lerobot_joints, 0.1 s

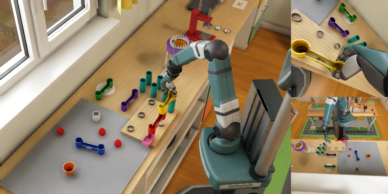R joints 68 23 116 30 -22, 226 -405 142, -36 28 -89, 60 -66 -45, 32, tips 15 22 124, 22 68 125, 4 69 125. Torso joints 582. Base. Camera 586 1062 1573, -11 -71 -70, -99 10 5
{"j1.pos": 67.8, "j2.pos": 23.3, "j3.pos": 115.7, "j4.pos": 30.0, "j5.pos": -22.2, "grip.pos": 33, "thumb_x.pos": 14.7, "thumb_y.pos": 22.0, "thumb_z.pos": 124.2, "index_x.pos": 21.9, "index_y.pos": 68.0, "index_z.pos": 125.2, "middle_x.pos": 4.4, "middle_y.pos": 69.2, "middle_z.pos": 125.5, "t1.pos": 582.0, "forward.pos": 0.0, "left.pos": 0.0, "turn_left.pos": 0.0}

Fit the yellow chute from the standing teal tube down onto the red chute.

{"j1.pos": 67.9, "j2.pos": 23.6, "j3.pos": 115.8, "j4.pos": 29.6, "j5.pos": -23.3, "grip.pos": 17, "thumb_x.pos": 16.7, "thumb_y.pos": 41.0, "thumb_z.pos": 120.2, "index_x.pos": 20.8, "index_y.pos": 56.2, "index_z.pos": 122.1, "middle_x.pos": 4.9, "middle_y.pos": 60.2, "middle_z.pos": 122.5, "t1.pos": 582.0, "forward.pos": 0.0, "left.pos": 0.0, "turn_left.pos": 0.0}
